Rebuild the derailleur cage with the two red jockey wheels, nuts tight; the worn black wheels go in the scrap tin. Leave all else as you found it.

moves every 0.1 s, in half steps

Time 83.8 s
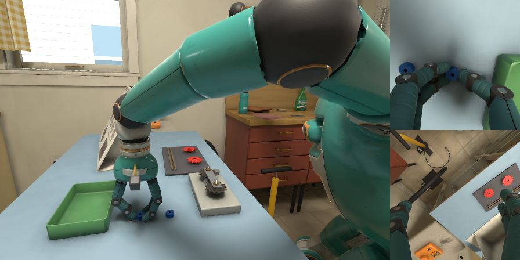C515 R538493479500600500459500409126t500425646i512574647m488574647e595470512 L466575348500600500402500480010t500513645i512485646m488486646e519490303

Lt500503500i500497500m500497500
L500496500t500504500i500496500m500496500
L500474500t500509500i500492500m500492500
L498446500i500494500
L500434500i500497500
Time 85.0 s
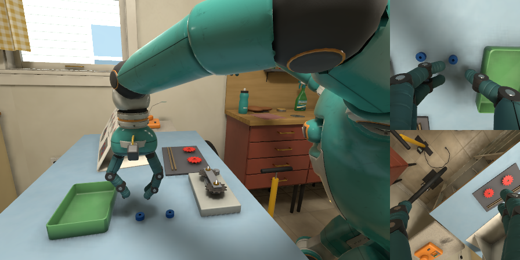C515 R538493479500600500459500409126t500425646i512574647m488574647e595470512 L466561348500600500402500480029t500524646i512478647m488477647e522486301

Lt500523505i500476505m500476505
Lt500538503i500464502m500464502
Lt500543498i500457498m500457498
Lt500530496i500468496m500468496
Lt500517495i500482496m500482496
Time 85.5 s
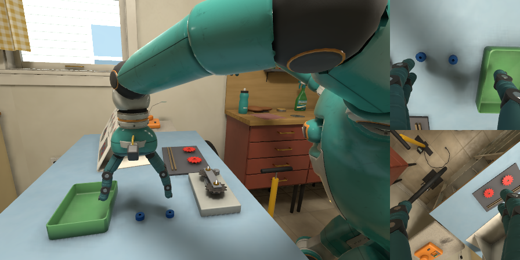C515 R538493479500600500459500409126t500425646i512574647m488574647e595470512 L466561348500600500402500480124t500571647i512429648m488429648e522486301

hold
Lt500503499
L502498500t500496499i500503499m500503499
L509484505t500487500i500512500m500512500
L519472512
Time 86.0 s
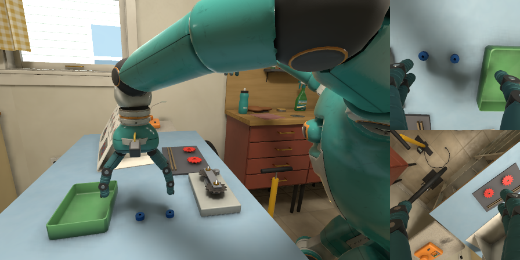C515 R538493479500600500459500409126t500425646i512574647m488574647e595470512 L467559348500600500402500480115t500566646i512434647m488434647e522486301

L538470525t500490500i500511500m500511500
L555476533t500493500i500510500m500510500
L564484538t500495500i500511500m500510500e513482491
L568490542t500495500i500511500m500511500e510484495
L570496542t500494500i500511500m500510500
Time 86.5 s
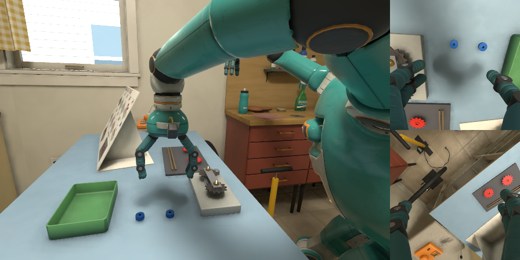C515 R538493479500600500459500409126t500425646i512574647m488574647e595469512 L483554358499600500402499480089t500556646i512450647m488450647e525482298

L570500542t500493500i500511495m500511496
L568500542t500492499i500511490m500511491
L568504542t500492499i500513485m500512486
L568510542t500491495i500511488m500511487
L566518540t500491492i500510493m500510492
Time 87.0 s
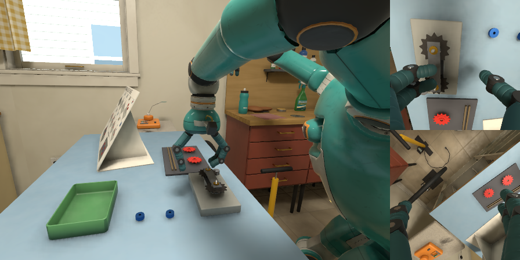C515 R538493479500600500459500409126t500425646i512574647m488574647e595470512 L502555370500600500402499480057t500543643i512470632m488469632e525481300

L555530535t500491489i500510497m500510496
L540538524t500488488i500506499m500506499
L521540512t500490492i500505500m500505500
L506536503t500492495i500504500m500505500e493504507
L500526500502502500500t500494499e497500506
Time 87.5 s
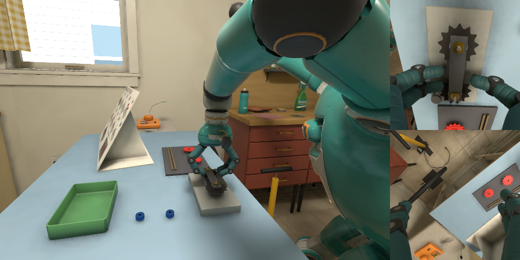C515 R538493479500600500459500409126t500425646i512574647m488574647e595470512 L510565374500600500402500480033t500528629i512479631m488478631e521483305

L500518500t500495500
L500510500t500496500i500500499m500500499
Lt500495499i500501499m500501499
Lt500497500i500501500m500501500
Lt500499499i500502500m500502500
Lt500498501i500502501m500502501
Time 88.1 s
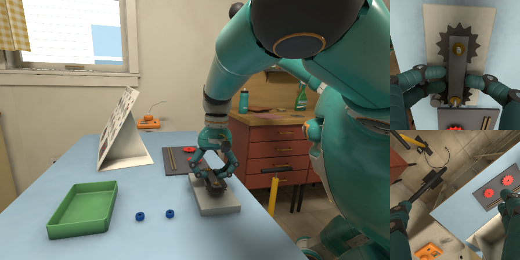C515 R538493479500600500459500409126t500425646i512574647m488574647e595470512 L509567374500600500402500480024t500522629i512480630m488480630e520483305

L498500500t500496501i500504501m500504501
Lt500496501i500504501m500504501
Lt500496500i500505500m500505500
Lt500501500i500505500m500505500
Lt500500499i500501499m500501499
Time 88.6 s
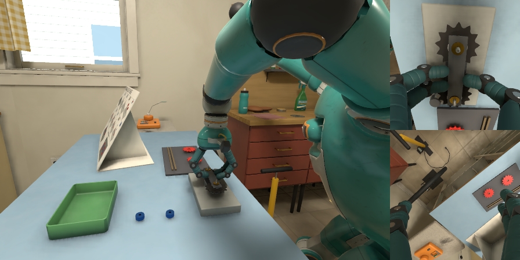C515 R538493479500600500459500409126t500425646i512574647m488574647e595470512 L509567374500600500402500480017t500519630i512484631m488484631e520483305

Lt500497497i500502498m500502498
hold
Lt500496499i500503499m500502499
hold
hold
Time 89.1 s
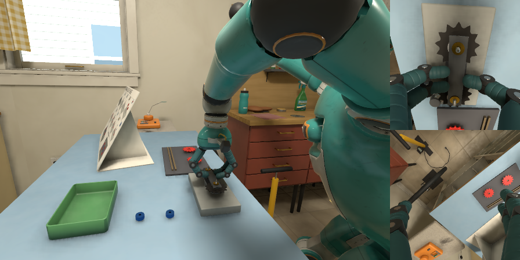C515 R538493479500600500459500409126t500425646i512574647m488574647e595470512 L509566374500600500402500480016t500518629i512485630m488485630e520483305

hold
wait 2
L500498500
L500494500
L500490500
L500486500
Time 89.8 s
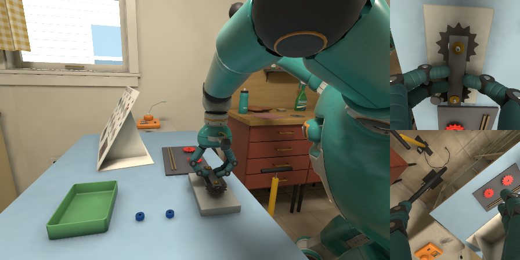C515 R538493479500600500459500409126t500425646i512574647m488574647e595470512 L509565374500600500402500480016t500518630i512485631m488485630e521482305

L500484500
L500480500
L494478501
L472476503
L448478503
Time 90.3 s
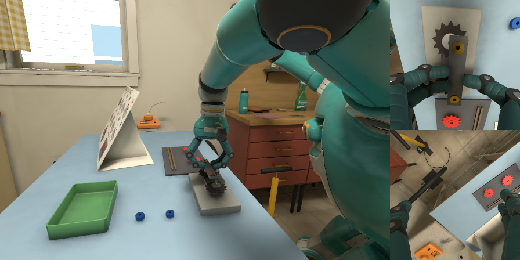C515 R538493479500600500459500409126t500425646i512574647m488574647e595470512 L505559375500600501402500480016t500518630i512485631m488485630e522481304

L432486504
L422494503
L418502506
L420510505e481502534
L426526505e479510534
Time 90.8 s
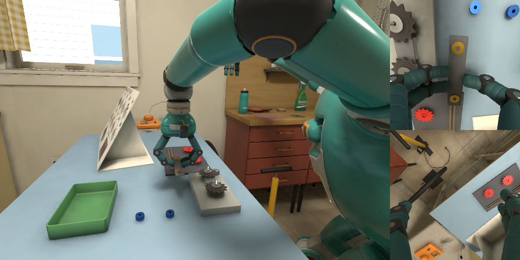C515 R538494479500600500459500409126t500425646i512574647m488574647e595470512 L484559376500600500402500480015t500518630i512486631m488485630e517482311

L434542504e479520530
L452560502
L468568503
L484562501
L494548501
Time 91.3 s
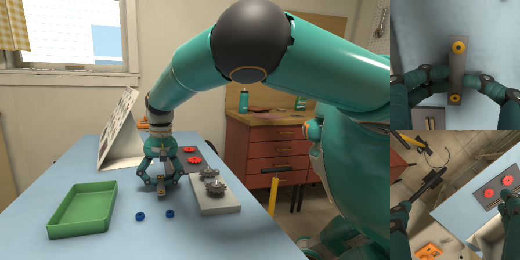C515 R538494479500600500459500409126t500425646i512574647m488574647e595470512 L474575376500600500402500480015t500518630i512486631m488485630e512489318

L498532500
L500522500
L500512500
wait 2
Lm500502500
Lt500499500i500501500m500501500
Lt500501500i500499500m500499500
Lt500502500i500498500m500498500
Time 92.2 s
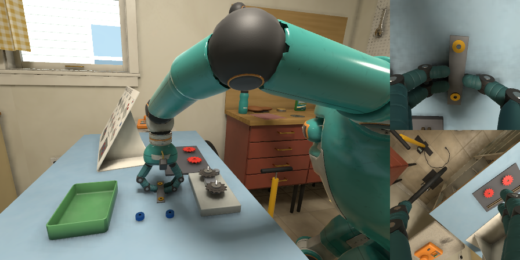C515 R538493479500600500459500409126t500425646i512574647m488574647e595470512 L474579376499600500402500480016t500519630i512485631m488485631e511492319

Lt500504500i500496500m500496500
Li500496500m500496500
L500492500t500501500i500496500
L502486502m500498500
L507482511
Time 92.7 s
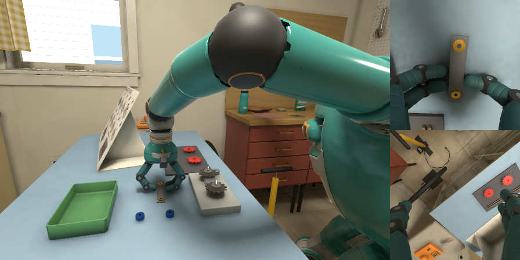C515 R538493479500600500459500409126t500425646i512574647m488574647e595470512 L474578377500600500402500480024t500521630i512480631m488481631e511491318

L510484523
L510496525
L510510519
L507514511
L502510504
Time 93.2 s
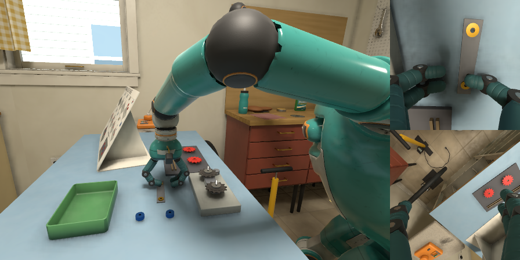C515 R538493479500600500459500409126t500425646i512574647m488574647e595470512 L476578382500600500402500480024t500521630i512480631m488480631e510491321

L500506500
hold
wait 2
L500500502
L501500506
L499500508
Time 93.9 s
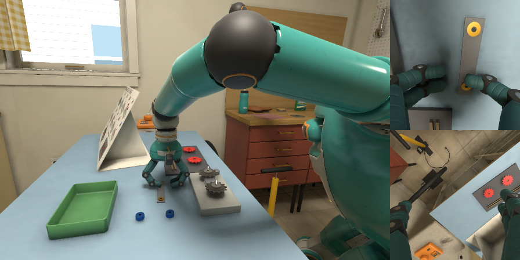C515 R538493479500600500459500409126t500425646i512574647m488574647e595470512 L476579382500600500402500480024t500521630i512480631m488480631e510492322

L499500506
L500500504
L502500504
hold
hold
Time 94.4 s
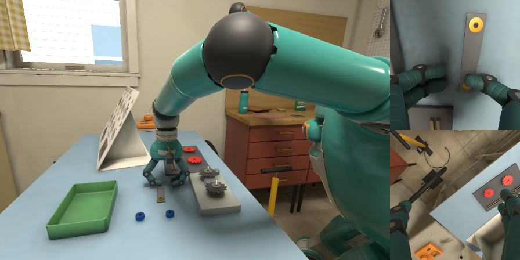C515 R538493479500600500459500409126t500425646i512574647m488574647e595470512 L476579383499600500402500480024t500521630i512480631m488480631e510492323

hold
hold
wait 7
L500500498500512500500
L500500496500524500500
L499500494500526500500e502492498
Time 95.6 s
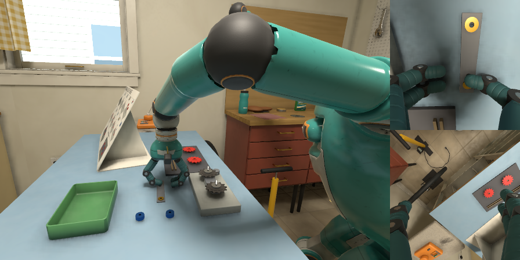C515 R538493479500600500459500409126t500425646i512574647m488574647e595470512 L476579383500600500401500489024t500521630i512480631m488480631e510492322

L499500494500526500500
L500498496500526500500
L502500496500524500500
L500500498500514500500
L500500502
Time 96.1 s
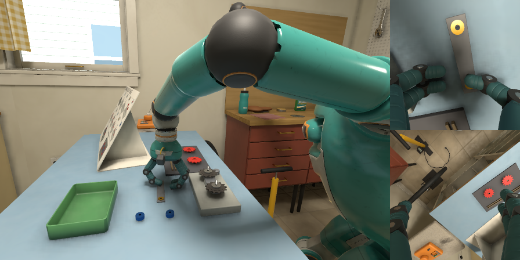C515 R538493479500600500459500409126t500425646i512574647m488574647e595470512 L476578382500600501401500510024t500521630i512480631m488480631e510491322

L500500504
L500500504
hold
hold
hold
hold
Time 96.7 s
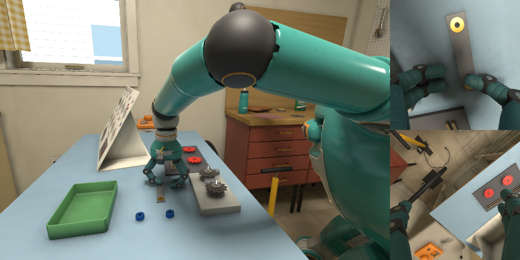C515 R538493479500600500459500409126t500425646i512574647m488574647e595470512 L476578382500600501401500510024t500521630i512480631m488480631e510491322

L500496500
L500494498
L500494498
L502494496
L506492477500490500500
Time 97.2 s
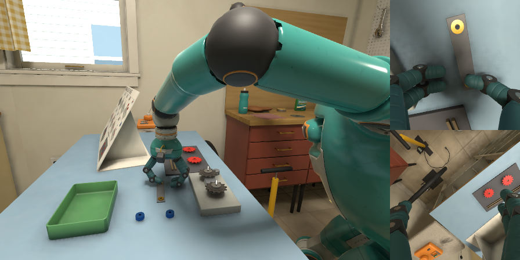C515 R538493479500600500459500409126t500425646i512574647m488574647e595470512 L477577381500600501400500509024t500521630i512480631m488480631e510491321

L510492455500478500500
L514496434500474500500
L515500426500474500500
L514506436500474500500
L510510457500476498500
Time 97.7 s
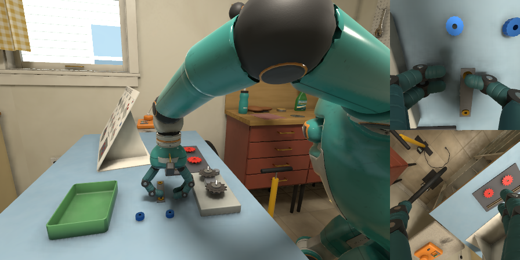C515 R538493479500600500459500409126t500425646i512574647m488574647e595470512 L481577365499600501401499485024t500521630i512480631m488480631e517489307

L504510480498486498500
L501508494
L500506500
hold
hold
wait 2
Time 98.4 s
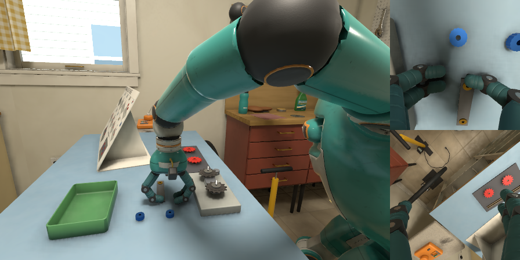C515 R538493479500600500459500409126t500425646i512574647m488574647e595470512 L481579363500600500402500481024t500521630i512480631m488480631e518490306

L498498502
L498498504
hold
L500500504
hold
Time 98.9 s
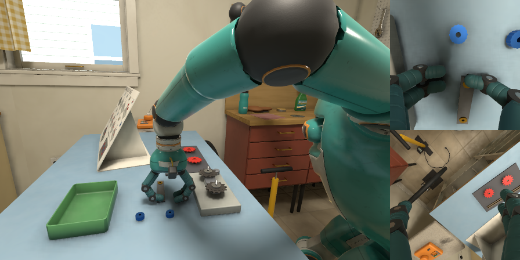C515 R538493479500600500459500409126t500425646i512574647m488574647e595470512 L481578364500600500402500481024t500521630i512480631m488480631e517490307

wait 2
L500500498
L500500496
L500502498
hold
L500500502
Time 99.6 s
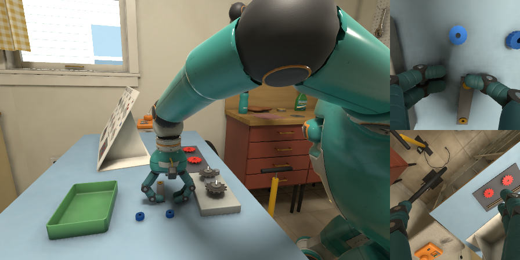C515 R538493479500600500459500409126t500425646i512574647m488574647e595470512 L481579364500600500402500481024t500521630i512480631m488480631e517490306

L500500502
L500500504
hold
hold
hold
hold
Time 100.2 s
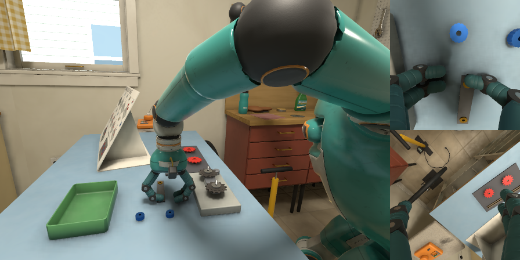C515 R538493479500600500459500409126t500425646i512574647m488574647e595470512 L481578364500600500402500481024t500521630i512480631m488480631e517490307

L500478500t500504500i500496500m500496500
L500454500t500505500
L507428505t500503500i500497500
L519416514500498500500e515470491
L543422532e512466499
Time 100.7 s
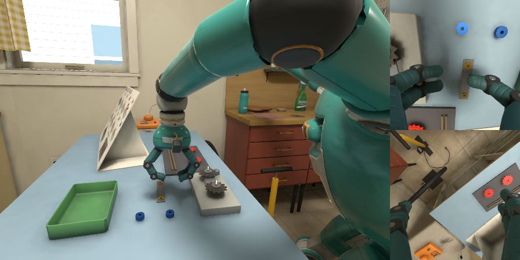C515 R538493479500600500459500409126t500425646i512574647m488574647e595470512 L484562367499600500402499480031t500525630i512477631m488477631e520485305

L567444548
L580472559
L582496563
L574522557
L558540545e481498536
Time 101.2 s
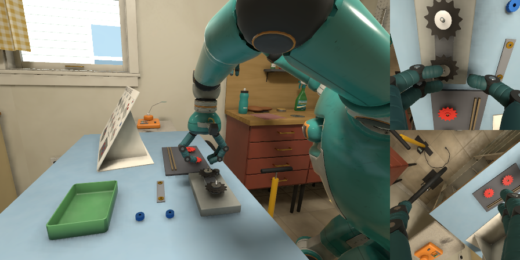C515 R538493479500600500459500409126t500425646i512574647m488574647e595470512 L504560382499600500402499480031t500525630i512476631m488476631e518481311

L534548525
L511542507
L502526500
L500508500502502500500
hold
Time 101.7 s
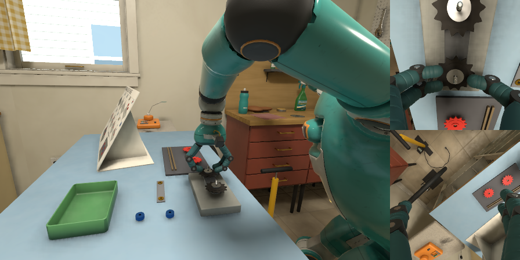C515 R538493479500600500459500409126t500425646i512574647m488574647e595470512 L507567384500600500402500481031t500525630i512476631m488476631e515483315

hold
L500504498t500493500i500505500m500505500
L500506498
Li500505500m500505500
Li500505500m500505500
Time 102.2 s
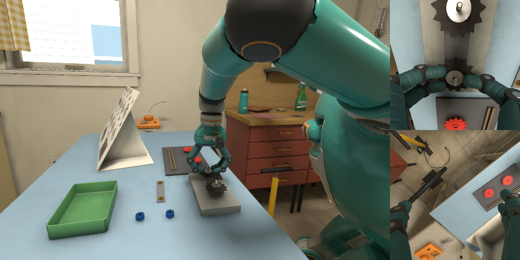C515 R538493479500600500459500409126t500425646i512574647m488574647e595470512 L507568384500600500402500481020t500519630i512481631m488481631e515483314

Lt500503500i500505500m500505500
Li500505500m500505500
Li500505500m500505500
Li500505500m500505500
Li500505500m500502500
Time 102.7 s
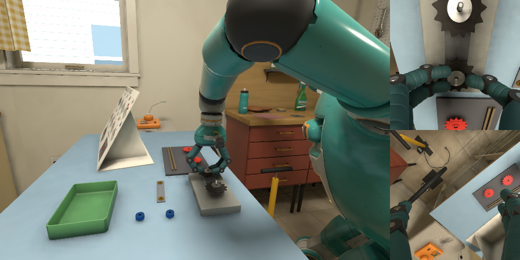C515 R538493479500600500459500409126t500425646i512574647m488574647e595470512 L507568384500600500402500481017t500522630i512488631m488487631e515483314

Lt500497499i500501499m500501499
Lt500494498i500502498m500502498
Lt500493497i500503497m500504497
hold
Li500504498m500505498
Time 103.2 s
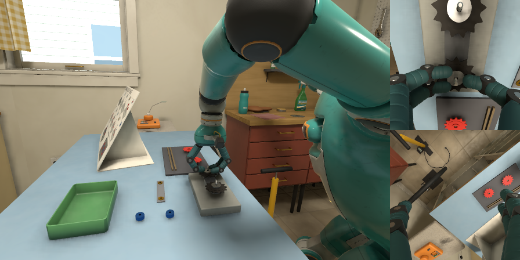C515 R538493479500600500459500409126t500425646i512574647m488574647e595470512 L507568384500600500402500481013t500519629i512488630m488488630e515483314

L498498500t500495499i500504499
L498494500
L500490500t500495498i500505499m500504499
L500486500
L500484500
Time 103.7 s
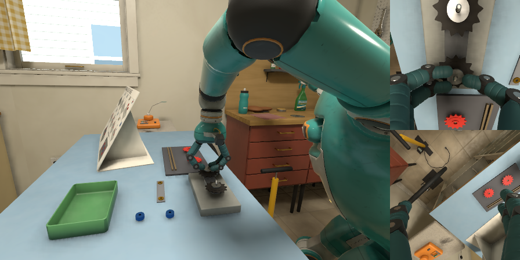C515 R538493479500600500459500409126t500425646i512574647m488574647e595470512 L507565384500600500402500481012t500518630i512489631m488489630e516482314

L500482500
L500478498
L498472504
L493472533
L488476561
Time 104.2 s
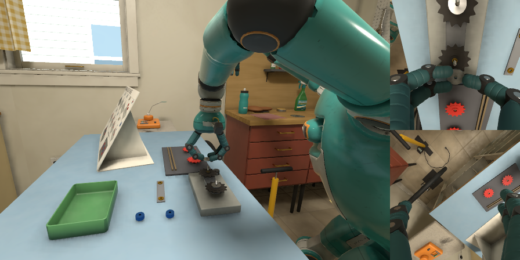C515 R538493479500600500459500409126t500425646i512574647m488574647e595470512 L506558389500600500402500481012t500518630i512489631m488489630e516480316

L482484586
L477490603e475492599
L478496607e480496606
L478496607
L478500605
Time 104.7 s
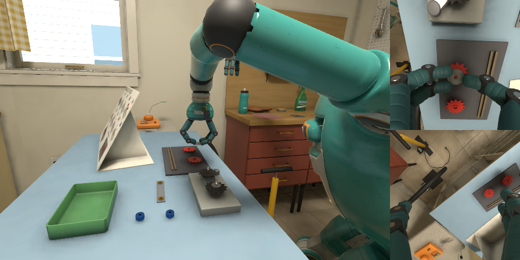C515 R538493479500600500459500409126t500425646i512574647m488574647e595470512 L499556416500600500402500481012t500518630i512489631m488489630e510480342

L478502605
L476508607
L476512605500500500500
L477522603
L479534596
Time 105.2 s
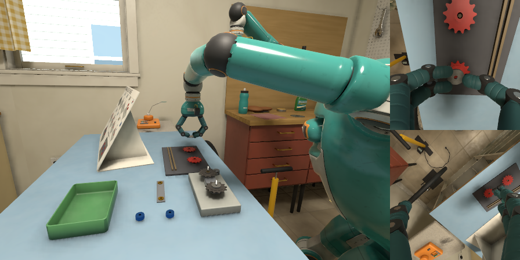C515 R538493479500600500459500409126t500425646i512574647m488574647e595470512 L493560446500600499402500481012t500518630i512489631m488489630e512488372

L485548572
L490552545
L492536521
hold
L500500500502498500500t500494496i500503498
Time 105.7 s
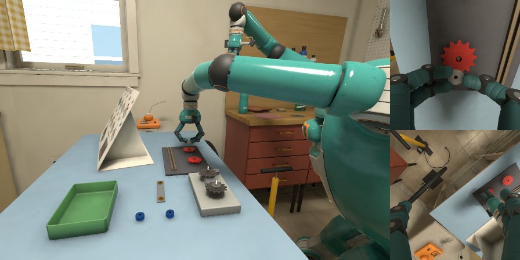C515 R538493479500600500459500409126t500425646i512574647m488574647e595470512 L491568454500600500402500481012t500518630i512489631m488489630e516497385

hold
hold
L498512482
L497524468
L498526474
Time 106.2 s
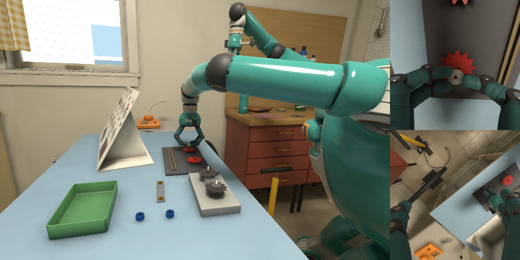C515 R538493479500600500459500409126t500425646i512574647m488574647e595470512 L491571450500600500402500480012t500518630i512489631m488489631e514497381

L499520492
L500510500
hold
L500500500
hold
Lt500496497i500503499m500503499
